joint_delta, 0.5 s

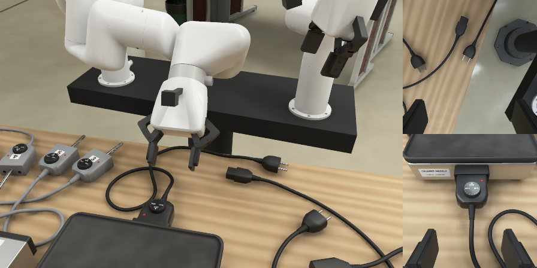R joints 14 77 79 87 50 -86 -80, 559 88 82, 79 10 -60, 11 -99 -1, 70. L joints 32 -33 -30 130 -3 72 -60, 418 317 255, 9 -23 -97, -91 -41 2, 89. Camera 1022 294 501, -77 -25 -59, -31 95 0

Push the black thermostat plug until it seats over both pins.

R499399460584574492573500
